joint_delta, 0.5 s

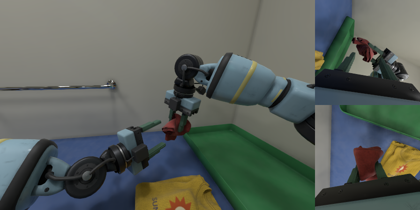R joints 150 25 -88 73 -77 96 106, 628 -133 173, 14 10 -98, -82 -55 -17, 36. L joints 150 28 -117 116 -32 -35 61, 582 -62 170, 56 -82 5, 17 18 97, 70. Torso joints 213. Base. Head -8 18. Camera 266 -13 374, 94 -13 -31, -14 -99 0

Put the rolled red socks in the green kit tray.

R500500500499500500500499 L496447500443500502522500 B500500500
